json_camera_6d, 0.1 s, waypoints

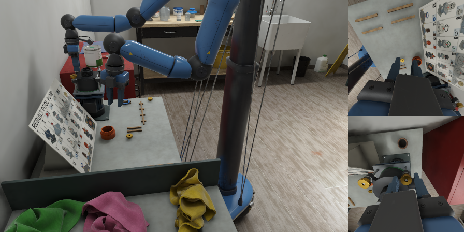R -504 -254 1361, -1 86 50, -26 -49 83, 42. L -227 -55 1016, -9 87 49, -96 -20 18, 32. Base. Camera 724, 1 -86 -50
{"right": {"position": [-0.504, -0.254, 1.361], "rotation": [-0.965, 0.119, -0.232, -0.260, -0.490, 0.832], "gripper": 0.042}, "left": {"position": [-0.227, -0.055, 1.016], "rotation": [-0.249, 0.457, -0.854, -0.965, -0.198, 0.175], "gripper": 0.032}, "base": [0.000, 0.000, 0.000]}

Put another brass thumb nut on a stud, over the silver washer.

{"right": {"position": [-0.501, -0.273, 1.353], "rotation": [-0.966, 0.122, -0.229, -0.259, -0.491, 0.832], "gripper": 0.042}, "left": {"position": [-0.226, -0.055, 1.016], "rotation": [-0.249, 0.457, -0.854, -0.964, -0.198, 0.175], "gripper": 0.032}, "base": [0.000, 0.000, 0.000]}
